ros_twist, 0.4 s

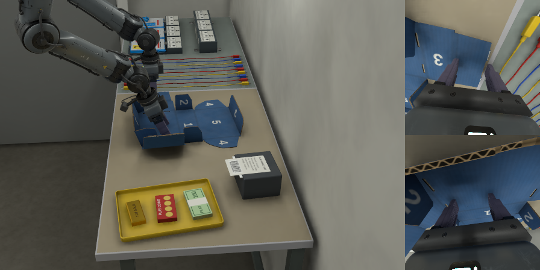R 285 -56 19, 38 2 -92, -6 100 0, 70. L 248 203 18, 1 -9 -100, -6 99 -9, 62. Base. Camera 254 -1438 913, 9 83 -56, 99 -11 0

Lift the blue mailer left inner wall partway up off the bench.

right_twist: {linear: {x: 0.000, y: 0.000, z: 0.000}, angular: {x: 0.00, y: 0.00, z: 0.00}}
right_gripper: {position: 0.070}
left_twist: {linear: {x: 0.004, y: -0.043, z: -0.009}, angular: {x: 0.01, y: 0.00, z: -0.02}}
left_gripper: {position: 0.062}
cmd_vel: {linear: {x: 0.000, y: 0.000}, angular: {z: 0.000}}
